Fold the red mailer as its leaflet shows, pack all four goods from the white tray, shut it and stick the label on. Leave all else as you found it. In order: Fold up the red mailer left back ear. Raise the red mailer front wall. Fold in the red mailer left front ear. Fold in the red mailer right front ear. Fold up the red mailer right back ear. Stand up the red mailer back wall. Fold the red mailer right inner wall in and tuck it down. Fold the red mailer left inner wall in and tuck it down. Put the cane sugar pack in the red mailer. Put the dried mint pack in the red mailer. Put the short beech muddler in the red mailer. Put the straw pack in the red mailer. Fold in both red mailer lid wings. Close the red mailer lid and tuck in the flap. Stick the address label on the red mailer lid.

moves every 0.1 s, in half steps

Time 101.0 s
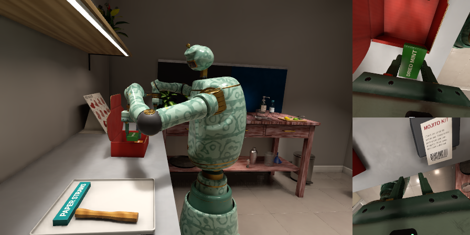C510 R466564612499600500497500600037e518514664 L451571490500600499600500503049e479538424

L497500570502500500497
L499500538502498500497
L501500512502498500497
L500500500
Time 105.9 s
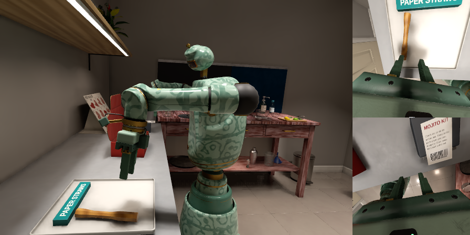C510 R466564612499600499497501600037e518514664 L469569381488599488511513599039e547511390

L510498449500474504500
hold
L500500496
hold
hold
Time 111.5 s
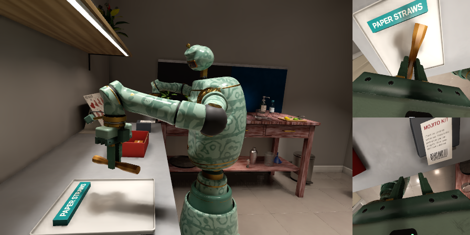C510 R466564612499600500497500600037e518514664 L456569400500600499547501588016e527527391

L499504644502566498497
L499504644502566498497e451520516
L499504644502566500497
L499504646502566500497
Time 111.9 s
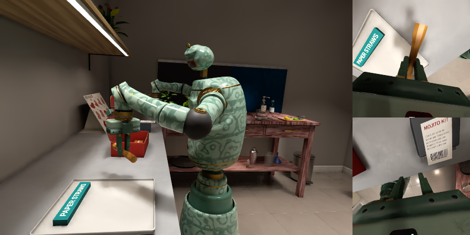C510 R466564612499600500497500600037e518513664 L455570430500600499583501556016e517531394

L497504642502564498497
L497502642502560498497
L497502642502554500497
L497502640502544500500e408522573
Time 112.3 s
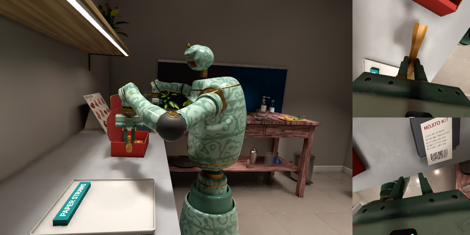C510 R466564612499600500497500600037e518513664 L453571461500600500598500517016e498536405

L495502640502534500500e409510581
L495502636502520500500e415494586
L494502628500510500500e425492588
L496502606
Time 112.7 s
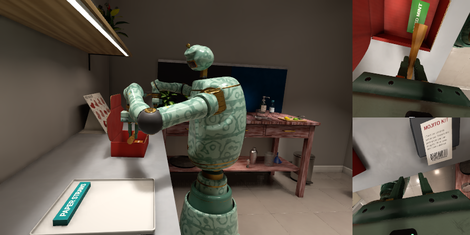C510 R466564612499600500497500600037e518514664 L451571488501600499600499503016e480536423

L496502582
L499500544
L499500514
hold
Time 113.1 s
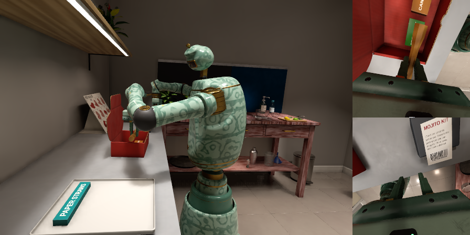C510 R466564612499600500497500600037e518513664 L451572497501600500600499504016e474536432

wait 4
L502498498
L502498498
L502498498500500500497
L500500498500500500497
L500500498500500502497
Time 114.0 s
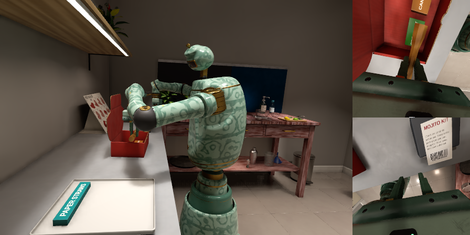C510 R466564612499600499497500600037e518514664 L451572496501600500600499504016e475536431

L500498500500500500497
L502498500500500500497
L502498500500500500497
L502500500500500500497
L500498500500500500497
L500498500500500500497
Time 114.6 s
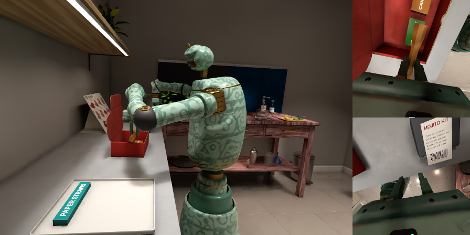C510 R466564612499600500497500600037e518514664 L451572496500600500600500504016e475536431

L495498514502500502497
L483500537502500504497
L469498564499500508500e473508562
L457498585499500510500e469508584
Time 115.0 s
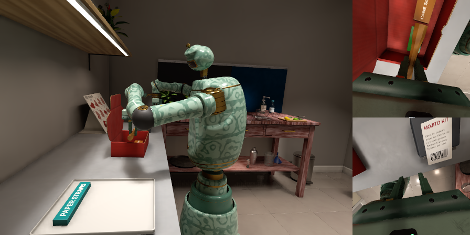C510 R466564612499600500497500600037e518514664 L447572503498600500600502504016e471536438

L455508593501500512500e475518592
L457528589501500512500e487534591
L467554568501498510500
L483578537
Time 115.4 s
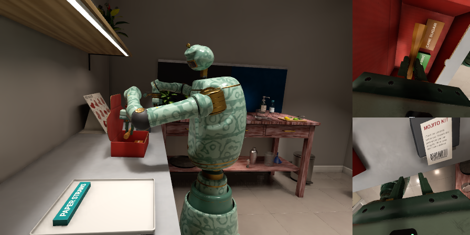C510 R466564612499600500497500600037e518513664 L438578521491600499600509504016e468543456

L495584512502500504497
L500576502502502502497
L500558500502500502497e524552504
L502542500502500502497e518540503
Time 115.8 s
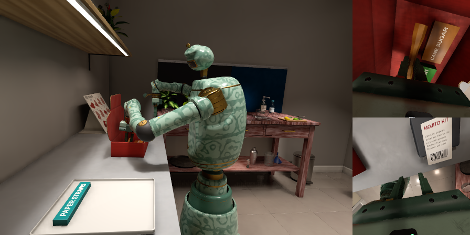C510 R466564612499600500497500600037e518513664 L437593522490600500599510504016e473555459

L502524498500500502497e510522501
L502510498500500500497
L500500500500500500497
hold
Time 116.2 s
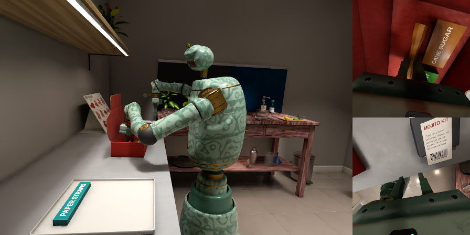C510 R466564612499600499497500600037e518514664 L437597522490599500599510504016e474558459

hold
hold
L502498498500500500513
hold
hold
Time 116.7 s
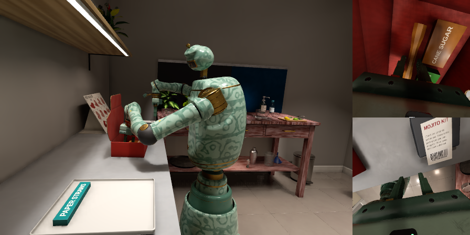C510 R466564612499600500497500600037e518514664 L437597522490599500599510504029e474558459

L500500500
L500496500
L500472500
L500442500
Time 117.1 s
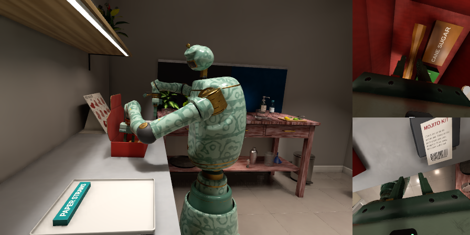C510 R466564612499600500497500600037e518514664 L437595522490599500599510504029e473557459

L502412498
L505398492
L513408459500500498500e483428459
L522432419498500494500e500446424
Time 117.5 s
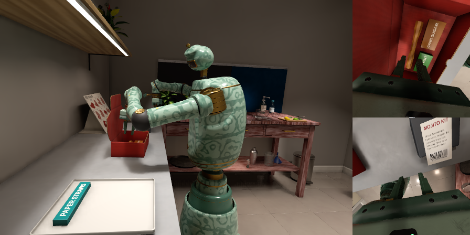C510 R466564612499600499497501600037e518513664 L439574517490600500599510504029e468542454

L531462388499500492500e520470395
L534486372501500492500e537488383
L537498366501500492500e554496380
L537500366499500492500e563496389
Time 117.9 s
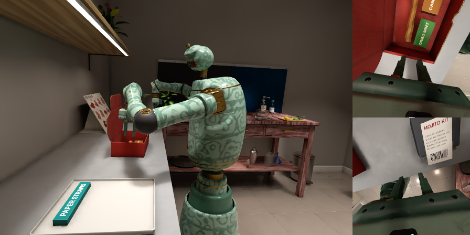C510 R466564612499600499497501600037e518514664 L446571490495600501600505504029e475538430

L533498366499500492500e572496395
L525498364498500494500e580496404
L511498362498498496500e583496414
L499496361496498498506e580492428
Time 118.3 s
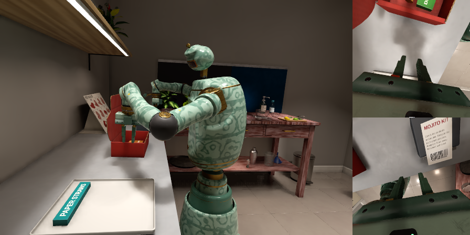C510 R466564612499600499497501600037e518513664 L450570466498600501600502505029e492537410

L485496362494498502500e570496445
L475494364494496506510
L466496365494496506500
L464494365496496506513
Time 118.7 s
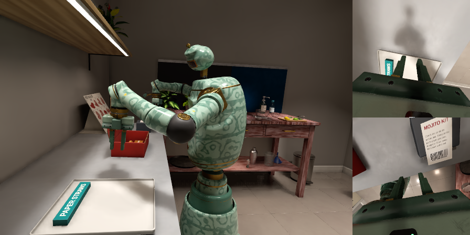C510 R466564612499600499497501600037e518513664 L445569434495600497600505507039e506536400

L462494365495496508500
L462494365493496508504e521508492
L462494365493496508500e508512499
L464494367493496508503e498512504
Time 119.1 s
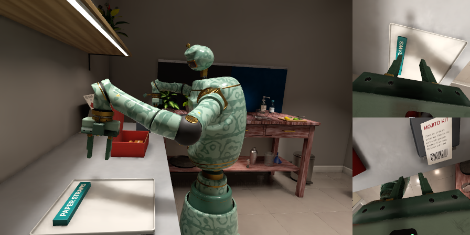C510 R466564612499600499497501600037e518514664 L438567405490599495599510510049e510537398

L466494371493496508500
L469494381493496508500
L473496406494498506500
L481498430494498504500
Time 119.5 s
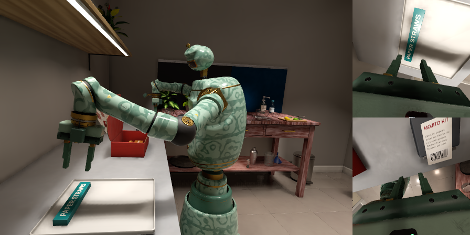C510 R466564612499600500497500600037e518514664 L432566383487599492598514511049e506538401

L491500463496498504500
L499500486
hold
hold
L500500500
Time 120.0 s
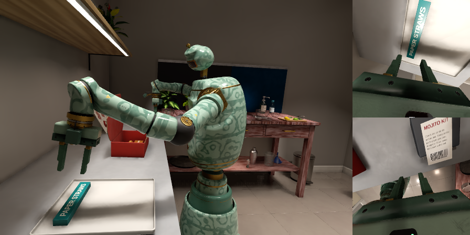C510 R466564612499600500497500600037e518514664 L431566380485598490598516512049e505538401

hold
hold
L497520512502500494500
L492542525507502489500
L487560535509502485500
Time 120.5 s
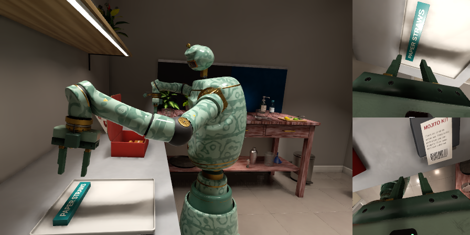C510 R466564612499600500497500600037e518514664 L430571383489599493599512511049e503540403

L487568537511502485500
L489574533509500487500
L492574523507500490500
L495564514502500494500
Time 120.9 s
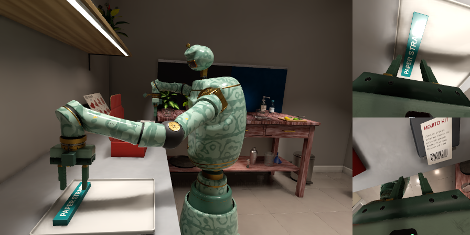C510 R466564612499600500497500600037e518514664 L428584389498600499599502511049e497544409

L500552504
L502540500500500500500
L500530500500500502497
L500516500500500502497
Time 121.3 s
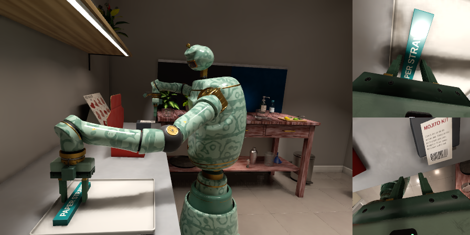C510 R466564612499600500497500600037e518514664 L428596390500600500599500511046e497548410

L502506500500500500497
hold
L500498500500500500497
hold
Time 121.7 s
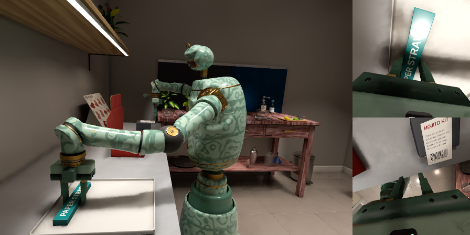C510 R466564612499600500497500600037e518514664 L428597390500600500599500511040e497548410

L500498500500500500497
hold
L500498500500500500497
hold
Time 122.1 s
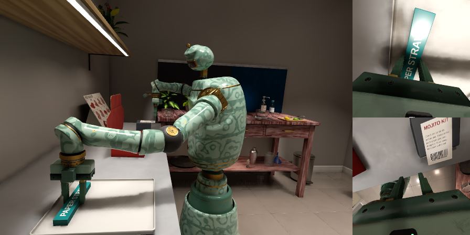C510 R466564612499600500497500600037e518514664 L428596390500600500599500511035e497548410

L502500500500500500497
hold
L502498500500500500497
L500498500500500500497
L500500500500500500497
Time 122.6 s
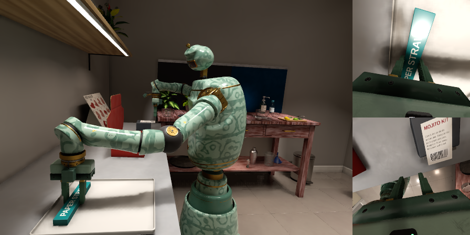C510 R466564612499600500497500600037e518514664 L428596390500600500599500511035e497548410

L500500500500500500497
L502498500500500500497
L502498500500500500497
L502500500500500500497
L500494500500500500497
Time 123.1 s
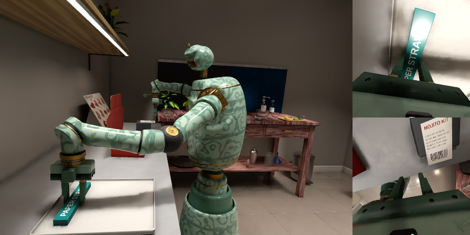C510 R466564612499600500497500600037e518514664 L428596390500600500599500511035e497548410

L500472500
L500446500500500500497
L502418500500500500497
L504400506500500500497
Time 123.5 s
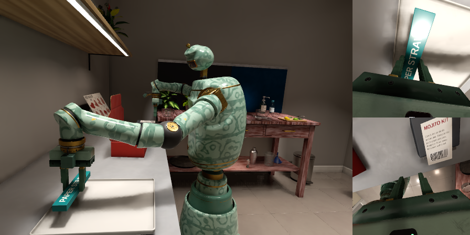C510 R466564612499600500497500600037e518514664 L428586390500600500599500511035e496544409

L512400529500500500497
L521416560500502500497
L535450591500504500497e535472467
L543484614502504498497
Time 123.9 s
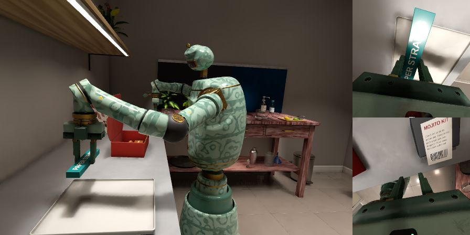C510 R466564612499600500497500600037e518513664 L432569404499600499600501510035e500537404

L548504624504504498497
L546506626504504498497
L546506626502502498497
L546504626502502498497
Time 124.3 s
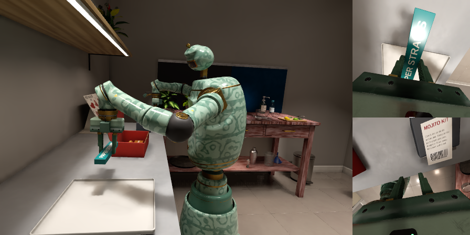C510 R466564612499600500497500600037e518513664 L441570430499600499600501508035e504536401

L546504626504504498497
L544502626504504498497
L540504628502504498497e455506533
L534504629502504498497e442508546
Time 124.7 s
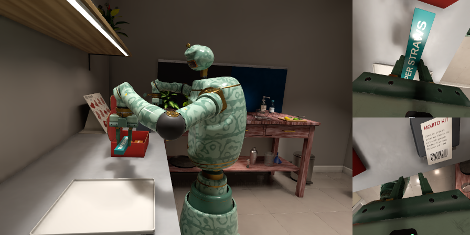C510 R466564612499600500497500600037e518513664 L449571457499600500600501505035e498536405

L526504630502502498497e433504557
L518502632502500498497e426500568
L506502627e428500579
L501502618e435502583
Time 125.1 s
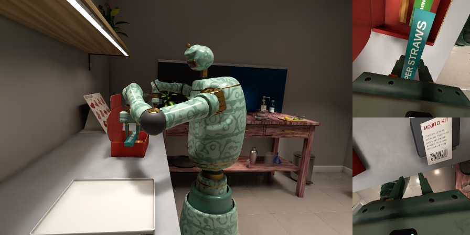C510 R466564612499600500497500600037e518513664 L451571484500600500600500505035e483536419

L498502598
L496502574
L497502540
hold
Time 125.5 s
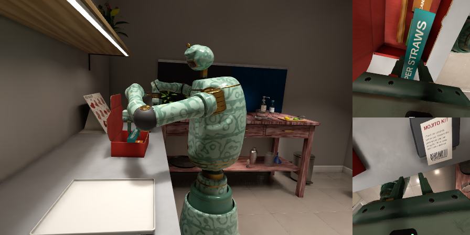C510 R466564612499600500497500600037e518513664 L451572497500600500600500505035e475536431

hold
hold
hold
L500498524
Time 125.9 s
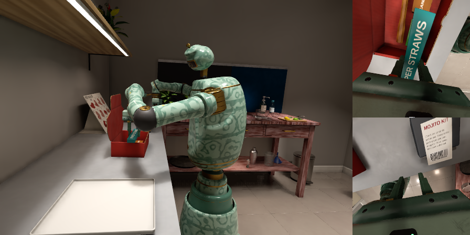C510 R466564612499600500497500600037e518513664 L450572497500600501600500505035e475536431

L500498550
L498498574
L497500586e470502578
L499510590e475514584
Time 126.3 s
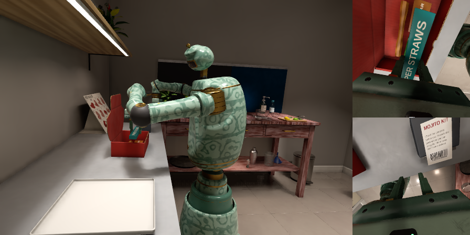C510 R466564612499600500497500600037e518513664 L450572513501600500600499505035e469535444

L499526586
L500550556502502502500
L502570522
L502568502502500500497
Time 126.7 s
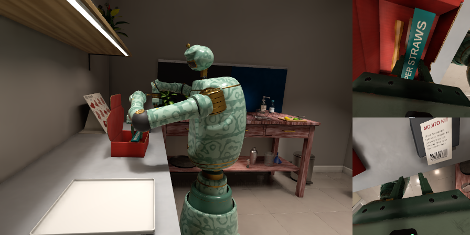C510 R466564612499600499497500600037e518514664 L449582523500600500600500504035e468543455

L500556498502500500497e518552501
L500540500e516540503
L500526500e510526503
L502512500
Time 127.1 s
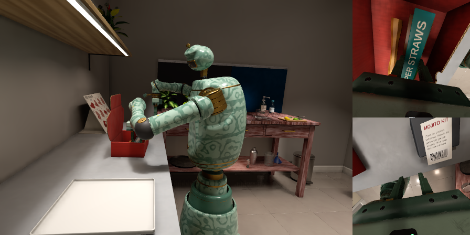C510 R466564612499600499497500600037e518514664 L449591523500600501600500504035e471551455

hold
hold
L502502500500500500511
hold
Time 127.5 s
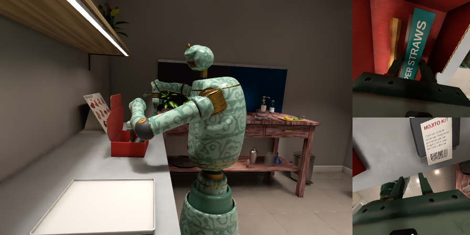C510 R466564612499600500497500600037e518514664 L449592523500600501600500504046e471551455

hold
hold
L500484498
L500458498
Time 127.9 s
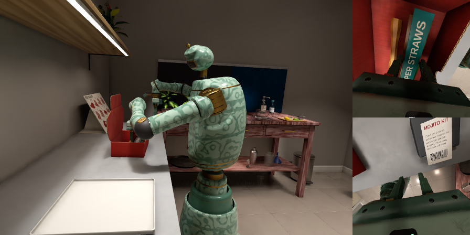C510 R466564612499600500497500600037e518514664 L449590523500600501600500504046e471551455

L500430496
L503408492
L506410468e488428471
L511432431e505448438
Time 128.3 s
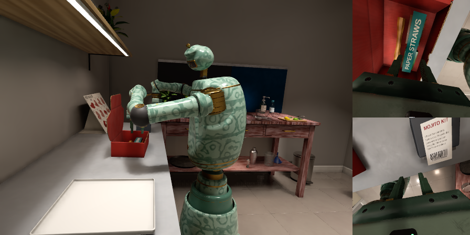C510 R466564612499600499497501600037e518513664 L450572518500600501600500504046e467537452

L513456409e517466417
L515474407e525478416
L512484423e525488432
L508488444e520492453
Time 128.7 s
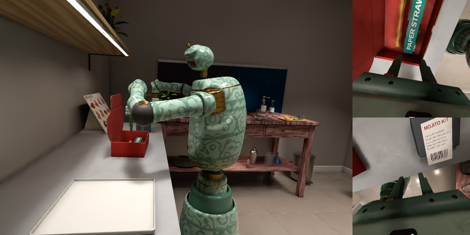C510 R466564612499600499497501600037e518513664 L453566501500600502600500504046e472532435

L507494466e512494473
L503498484498500500500e505496490
hold
hold
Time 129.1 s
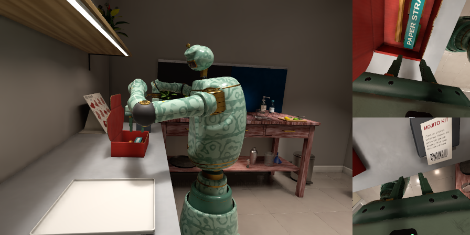C510 R466564612499600499497500600037e518514664 L454566498500600501600500504046e474531431

hold
hold
R502494500 L502494500e500482498
R502482500e502492500 L502482500e505448492
R502468500e502482498 L502468500e511420493
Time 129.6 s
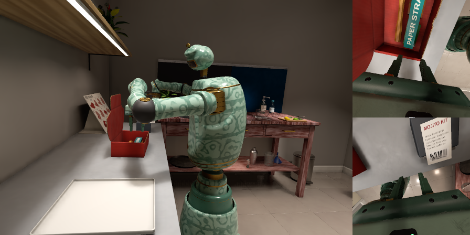C510 R466563612499600500497500600037e519513664 L454565498500600501600500504046e474526430

R504454500500500502500e504470498 L502454500e514408495
R504444500e502464498 L504444500e516406497
R502446500e502460496 L502446500e516418499
R500454500e500458496 L500452500e514430501
